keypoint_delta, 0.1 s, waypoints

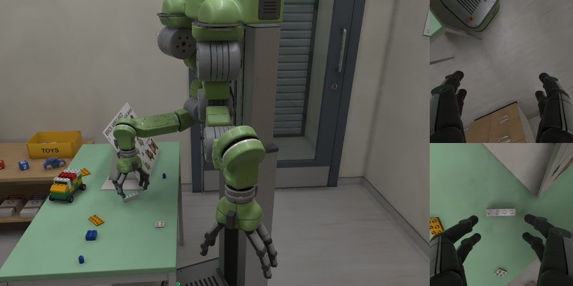R -330 728 1228, 0 100 0, 75 0 66, 80, tips 19 -48 146, 18 48 147, -18 48 146, -18 -48 146. L 50 529 610, 0 100 0, 89 0 -46, 126, tips 18 74 147, 18 -74 147, -18 -74 147, -18 74 147. Base. Camera 1507, 0 40 92, 100 0 0

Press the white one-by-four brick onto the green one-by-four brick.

R499536500513500514483500486t500511500i500488500m500488500r500512500 L499500500 B500500500
